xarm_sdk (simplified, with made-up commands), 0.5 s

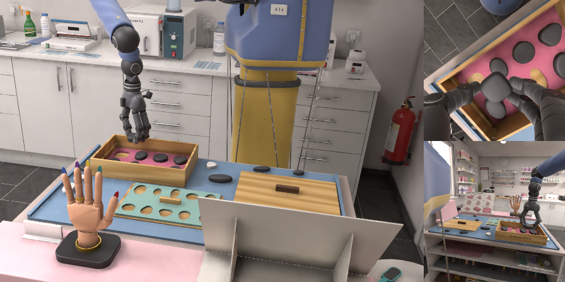R 437 -631 961, 0 0 -100, 80 60 0, 49, tips 0 -36 177, 15 35 178, -15 35 178. Base. Camera 1942 -503 1629, -90 10 -42, 9 99 5
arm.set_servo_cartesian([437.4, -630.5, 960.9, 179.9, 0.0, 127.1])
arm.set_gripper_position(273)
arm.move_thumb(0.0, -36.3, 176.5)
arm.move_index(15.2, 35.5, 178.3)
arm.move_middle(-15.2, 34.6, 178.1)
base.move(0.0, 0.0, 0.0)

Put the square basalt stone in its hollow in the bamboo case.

arm.set_servo_cartesian([423.0, -676.4, 954.0, 179.9, 0.4, 120.3])
arm.set_gripper_position(192)
arm.move_thumb(0.0, -22.9, 173.0)
arm.move_index(15.2, 23.9, 176.1)
arm.move_middle(-15.2, 24.7, 175.4)
base.move(0.1, 0.0, 0.0)
